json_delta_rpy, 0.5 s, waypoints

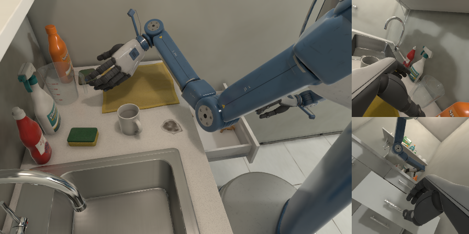R 252 -260 88, 57 56 -60, 43 42 80, 30, tips 21 41 177, 30 92 178, 6 92 178, -18 93 173, -39 95 156. L 838 273 434, 75 46 -47, 52 -85 0, 132, tips 21 10 177, 30 -143 178, 6 -143 178, -18 -144 173, -39 -143 148. Camera 138 781 989, 37 -59 -71, -83 -56 3

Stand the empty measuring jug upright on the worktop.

{"right": {"position": {"x": 0.3, "y": -0.3, "z": -0.1}, "rotation": {"roll": -0.1, "pitch": 0.0, "yaw": 0.0}, "thumb": {"thumb_x": 0.0, "thumb_y": -0.6, "thumb_z": -0.4}, "index": {"index_x": 0.7, "index_y": 0.1, "index_z": 0.2}, "middle": {"middle_x": 0.0, "middle_y": -0.1, "middle_z": 0.0}, "ring": {"ring_x": 0.0, "ring_y": -0.1, "ring_z": 0.0}, "little": {"little_x": 0.0, "little_y": -0.4, "little_z": 0.0}}, "left": {"position": {"x": -24.3, "y": -21.5, "z": 9.4}, "rotation": {"roll": 0.2, "pitch": -0.2, "yaw": -0.1}, "index": {"index_x": 0.0, "index_y": -0.2, "index_z": -0.1}, "middle": {"middle_x": 0.1, "middle_y": -0.2, "middle_z": 0.0}, "ring": {"ring_x": 0.0, "ring_y": -0.2, "ring_z": 0.0}, "little": {"little_x": 0.1, "little_y": -0.1, "little_z": 0.1}}}
